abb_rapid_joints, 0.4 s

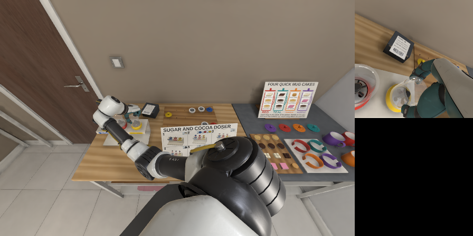R joints 39 -8 70 -42 -95 66, 577 -261 217, 0 0 -100, 33 -94 0, 50, tips 15 15 124, 24 79 125, 7 80 125, -10 43 56, -22 42 51. Torso joints 455. Base. Head -49 47. Camera 45 -61 757, 45 -52 -73, -75 -66 0
MoveAbsJ [38.9,-8.0,69.9,-41.8,-95.4,65.8], vmax, fine, tool0;
g_MoveTo 50.1;
Set_thumb [15.2,14.8,124.2];
Set_index [24.3,79.5,125.1];
Set_middle [6.7,80.4,124.9];
Set_ring [-10.4,43.1,56.1];
Set_little [-21.9,41.5,50.8];
Set_torso [455.0];
Set_base [0.0,0.0,0.0];
Set_head [-48.9,46.8];

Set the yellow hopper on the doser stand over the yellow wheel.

MoveAbsJ [40.1,-8.2,67.1,-43.4,-97.4,71.1], vmax, fine, tool0;
g_MoveTo 54.4;
Set_thumb [15.4,11.3,124.3];
Set_index [24.5,82.8,125.4];
Set_middle [6.9,83.6,125.1];
Set_ring [-10.8,42.6,55.8];
Set_little [-21.1,40.8,51.4];
Set_base [0.0,0.2,0.0];
